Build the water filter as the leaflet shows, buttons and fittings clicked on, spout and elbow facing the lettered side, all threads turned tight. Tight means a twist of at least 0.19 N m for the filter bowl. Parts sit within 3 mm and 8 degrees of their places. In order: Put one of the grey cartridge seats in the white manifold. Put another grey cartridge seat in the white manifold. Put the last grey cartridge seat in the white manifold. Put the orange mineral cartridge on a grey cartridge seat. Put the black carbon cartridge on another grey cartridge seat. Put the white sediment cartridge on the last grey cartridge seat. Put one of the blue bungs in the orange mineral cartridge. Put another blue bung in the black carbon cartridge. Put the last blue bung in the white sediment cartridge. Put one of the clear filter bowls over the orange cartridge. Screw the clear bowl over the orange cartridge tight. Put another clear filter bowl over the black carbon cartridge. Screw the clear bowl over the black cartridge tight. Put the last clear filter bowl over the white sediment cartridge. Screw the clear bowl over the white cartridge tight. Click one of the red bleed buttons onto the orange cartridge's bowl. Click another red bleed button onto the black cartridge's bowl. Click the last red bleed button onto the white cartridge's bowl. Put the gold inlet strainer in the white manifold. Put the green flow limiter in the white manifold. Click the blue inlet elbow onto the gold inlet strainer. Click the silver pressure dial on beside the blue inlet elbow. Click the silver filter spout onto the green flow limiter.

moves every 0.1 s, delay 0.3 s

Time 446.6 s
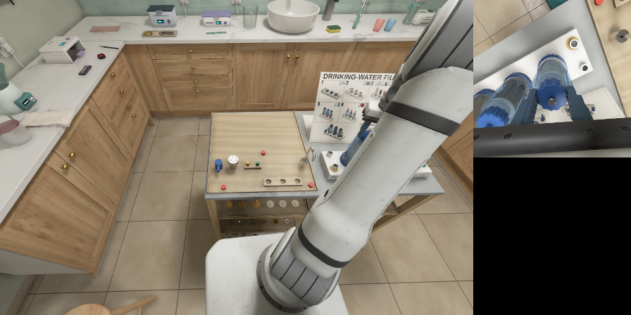C552 R614628373501600500411501545042e562523310

R500500500501558501500
R500500500501558501500
R500500500501558501500
R500500500501558500500
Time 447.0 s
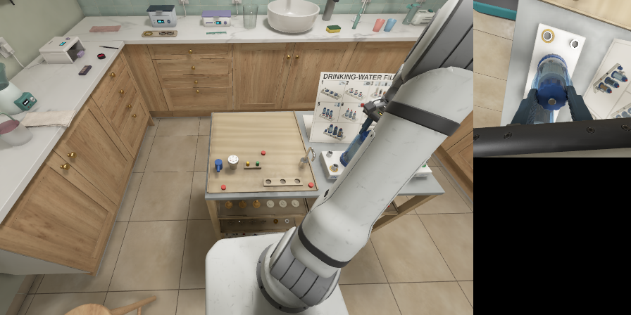C552 R614628373501600499471501596042e562523311

R500500500501557500500
R500500500501557500500
R500500500501558500500
R500500500501558500500
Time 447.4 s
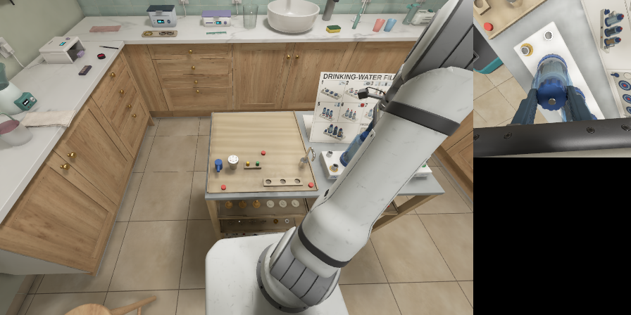C552 R614628373500600499550500587042e563523311

R500500501500558500500
R500500501500555500500
R500500500500549500500
R500500500500536500500
